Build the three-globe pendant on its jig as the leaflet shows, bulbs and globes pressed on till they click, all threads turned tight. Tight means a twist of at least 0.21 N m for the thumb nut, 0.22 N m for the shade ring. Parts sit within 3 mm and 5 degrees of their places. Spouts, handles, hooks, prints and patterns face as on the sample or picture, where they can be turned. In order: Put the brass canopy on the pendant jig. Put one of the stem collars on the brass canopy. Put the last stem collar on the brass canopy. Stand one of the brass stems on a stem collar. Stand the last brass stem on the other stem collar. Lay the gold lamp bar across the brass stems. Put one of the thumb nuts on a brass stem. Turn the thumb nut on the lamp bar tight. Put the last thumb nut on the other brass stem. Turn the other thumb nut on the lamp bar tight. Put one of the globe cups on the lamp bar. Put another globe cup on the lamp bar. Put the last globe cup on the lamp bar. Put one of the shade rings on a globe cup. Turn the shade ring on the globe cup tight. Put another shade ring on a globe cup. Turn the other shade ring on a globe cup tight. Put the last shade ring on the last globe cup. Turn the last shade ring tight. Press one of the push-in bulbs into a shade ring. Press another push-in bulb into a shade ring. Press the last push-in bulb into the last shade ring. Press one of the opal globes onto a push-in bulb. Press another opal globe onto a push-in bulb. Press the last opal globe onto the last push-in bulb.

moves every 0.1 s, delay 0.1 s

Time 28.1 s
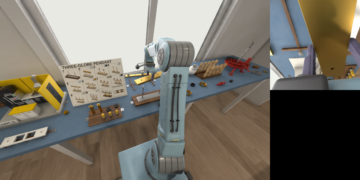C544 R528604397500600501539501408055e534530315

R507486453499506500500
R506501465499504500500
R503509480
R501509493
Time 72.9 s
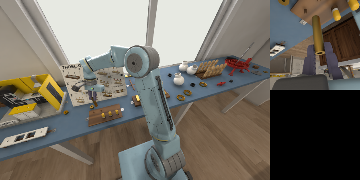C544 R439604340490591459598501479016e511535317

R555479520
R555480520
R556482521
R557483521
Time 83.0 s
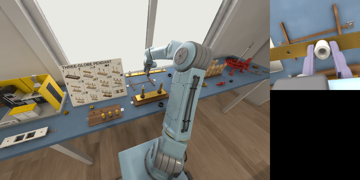C544 R523606414490590541597500524026e551534318

R509474443500496500500
R508478443500496500500
R509482443
R508487446500498500500
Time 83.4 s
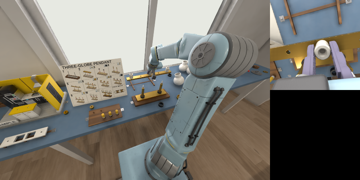C544 R527597389487590541596500529026e546523293

R507492450
R506499464
R504503478
R502503491
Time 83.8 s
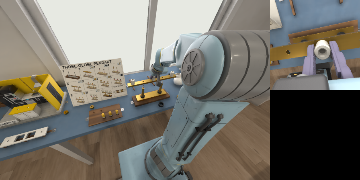C544 R529596373487590541595500530026e531520276

R501501497
hold
hold
R500498500
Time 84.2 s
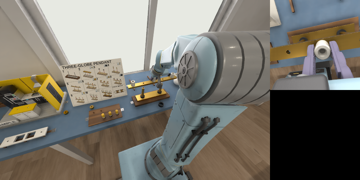C544 R529596372487590541595500530026e531519276

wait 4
R500500499
R500501498500500499500
R500504498
R500507499
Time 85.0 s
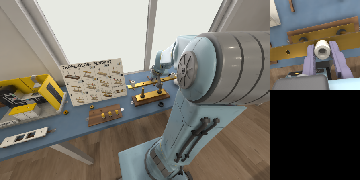C544 R529597372487590541595500530026e531519276

R500510500
R500513500
R500513500
R500510499
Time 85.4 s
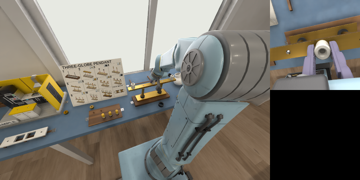C544 R529603372487590541595500530026e534520278

R499504499
hold
R500500500
hold
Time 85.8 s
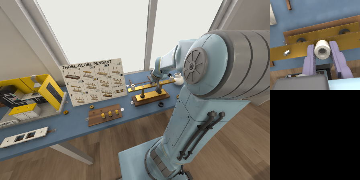C544 R529604372487590541595500530026e535520279

hold
R500501500500500500511
hold
hold
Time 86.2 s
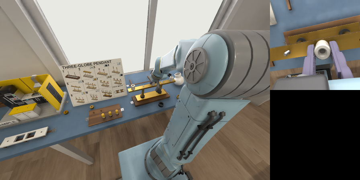C544 R529604372487590541595500530033e535520279

hold
R499500500
R497500500
R497500499
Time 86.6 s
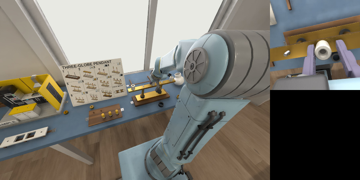C544 R528604372487590541595500530037e535520279

hold
hold
hold
R500492500
R499482500
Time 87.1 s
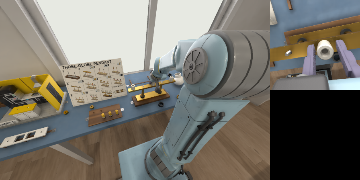C544 R528604372487590541595500530037e534520278

R495469499499498498500
R489461497498495497500
R475464493498492496500
R460475490497490495500
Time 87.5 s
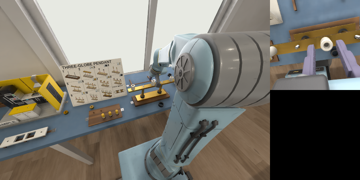C544 R525590371488591539594498535037e526520272

R447491487496489494500
R442505485496488494500
R440514484495486494500
R443518485495485494500
